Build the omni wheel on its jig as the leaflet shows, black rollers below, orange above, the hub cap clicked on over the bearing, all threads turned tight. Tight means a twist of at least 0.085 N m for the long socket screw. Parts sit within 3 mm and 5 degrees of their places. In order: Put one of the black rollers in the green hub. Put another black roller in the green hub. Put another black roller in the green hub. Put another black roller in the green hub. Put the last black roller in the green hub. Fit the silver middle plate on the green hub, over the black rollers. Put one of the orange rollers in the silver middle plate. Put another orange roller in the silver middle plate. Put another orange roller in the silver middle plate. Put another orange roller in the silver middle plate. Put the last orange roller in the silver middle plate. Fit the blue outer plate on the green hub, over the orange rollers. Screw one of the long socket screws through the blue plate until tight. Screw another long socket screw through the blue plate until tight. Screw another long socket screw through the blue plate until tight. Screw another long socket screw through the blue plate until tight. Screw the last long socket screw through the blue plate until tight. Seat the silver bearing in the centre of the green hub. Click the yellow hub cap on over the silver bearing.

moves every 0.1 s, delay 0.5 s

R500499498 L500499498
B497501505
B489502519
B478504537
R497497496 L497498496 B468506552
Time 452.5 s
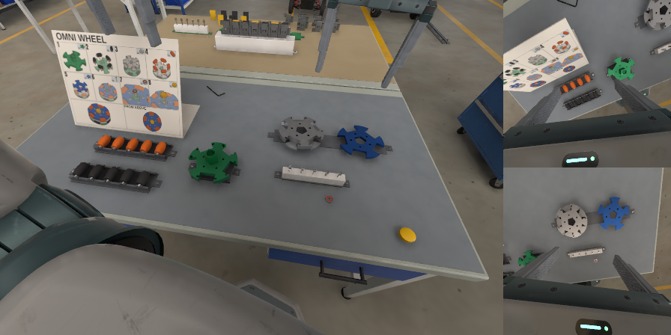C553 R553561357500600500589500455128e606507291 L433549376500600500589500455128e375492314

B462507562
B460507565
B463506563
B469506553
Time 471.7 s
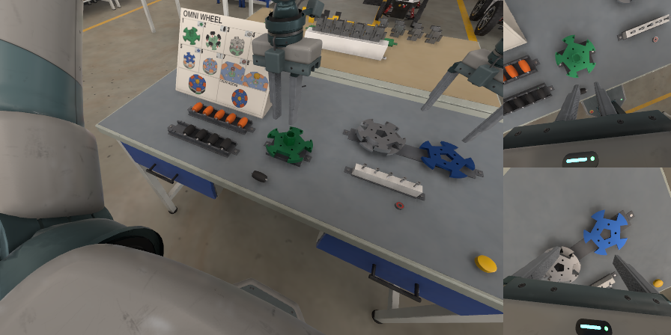C553 R636600363500600500533500406128e633534277 L520584350511599492577486438035e428505356

L485497512504498498500e483493492
L482497514505498498500e481495492
L480496516505498497500e478495490
L478496516505498497500e475495489
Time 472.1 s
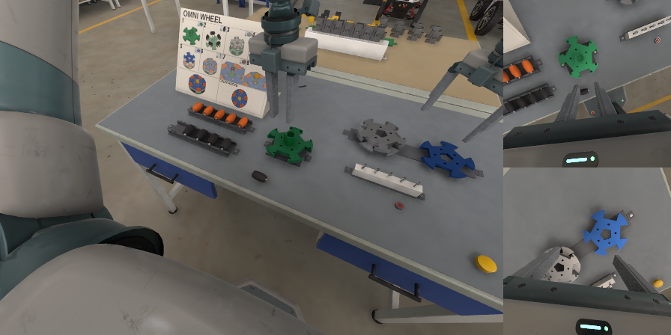C553 R636600363500600500533500406128e633534277 L518584352512599494577487438035e425505355

L476497516505498496500e473496488
L475497516506498496500e472496486
L473497517506498496500e469497485
L472496516506498495500e468498483
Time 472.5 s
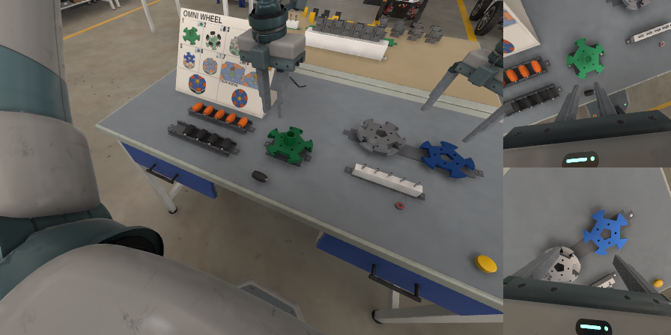C553 R636600363499600500533500406128e633534277 L513584356515599498578487439035e419503352

L471497515506498495500e466500482
L470497514506498494500e465502480
L470499512506498493500e464505479
L471499511506498493500e462508479
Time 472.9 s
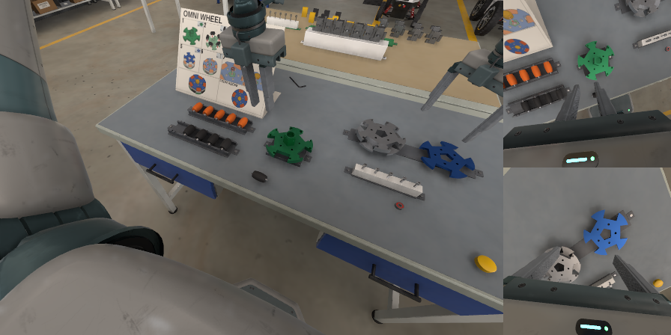C553 R636600363499600500533500406128e634534277 L505583362519598505579487440035e409501348

L471501508506499492500e463511478
L473501506506500492500e463514478
L476503503506500491500e463517477
L479503500505501490500e464520477
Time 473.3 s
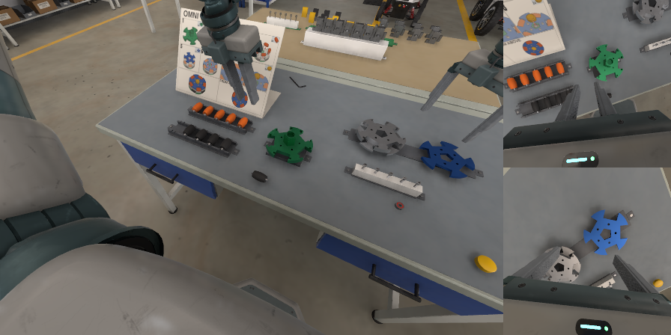C553 R636600363499600500533500406128e634534277 L496582368525596512580486441035e397501341

L482505497505501489500e465524477
L485505495505502489500e467527478
L488507493504502489500e470530480
L490507491504503490500e473532482
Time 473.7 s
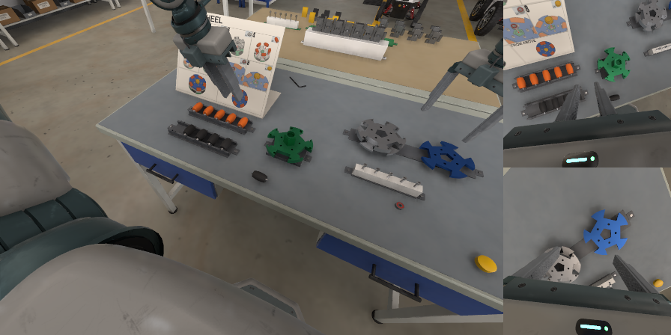C553 R637600363499600500533500406128e634534277 L486583372534592519579483441035e383505333

L492508491503502491500e476533484
L494508490503503492500e480533486
L495510491501502493500e482534488
L496511490500503494500e487533491
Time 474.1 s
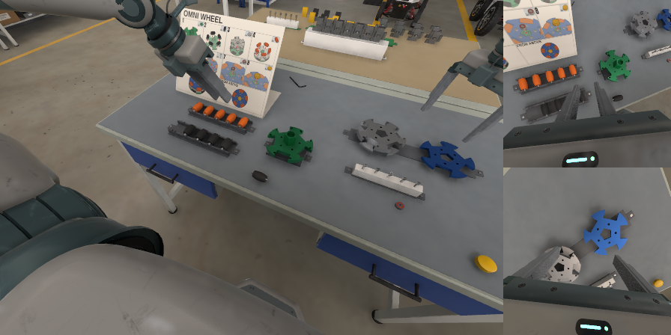C553 R637600363500600500533500406128e634534277 L479584372546586524576476439035e370513324

L497512491500503495500e489534493
L498512491499503497500e492531496
L499513490499504498500e496532499
L501514489498505498500e498532501
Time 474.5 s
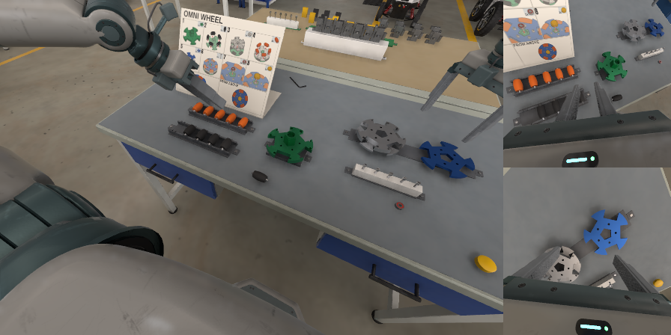C553 R637600363500600500533500406128e634534277 L476587369556579525571470436035e361526318

L504515488498506498500
L508515487498507498500e503538507
L512514485498508499500e506542511
L516513484499510499500e510543514
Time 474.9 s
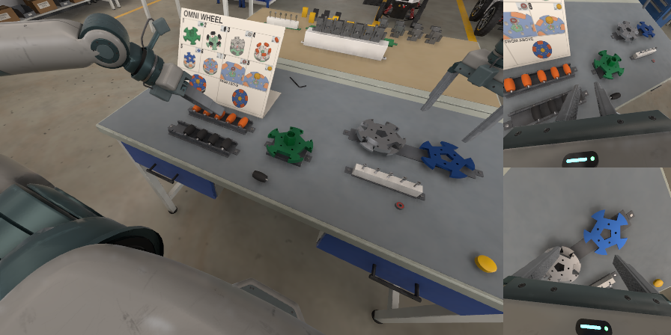C553 R637600363500600500533500406128e634534277 L475591367562575523566466433035e356539315

L520511484499511499500e513539517
L523511483500512499500e518537520
L525510482500513500500e520531523
L526509480500514500500e522528524
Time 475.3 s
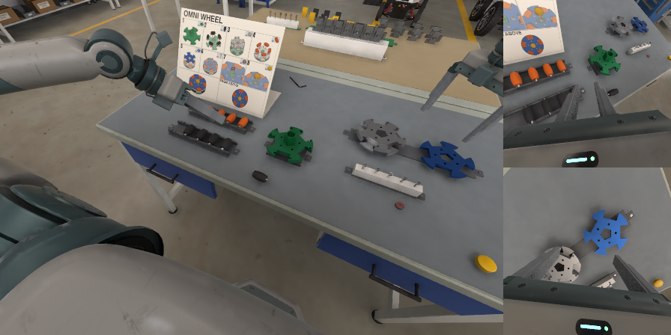C553 R637600363500600500533500406128e634534278 L477597364565574517561463430035e356547315

L527507479501514501500e525525526
L528505479502515501500e527522527
L528505478502516502500e529516529
L527504478503517502500e530511529
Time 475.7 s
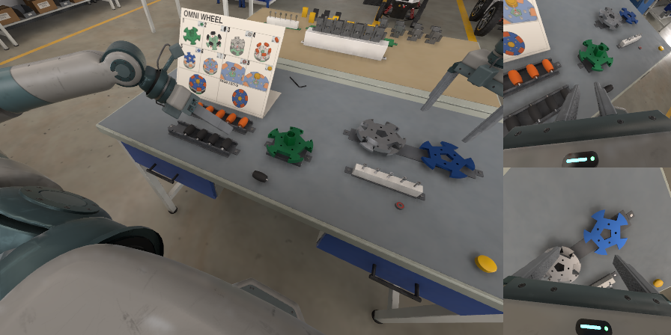C553 R637600363500600500533500406128e634534277 L483601359568573508551461424035e359560320

L526503478503517503500e532508530
L525502478504517503500e531504529
L523501479505517504500e532501529
L521501480505517504500e533497528
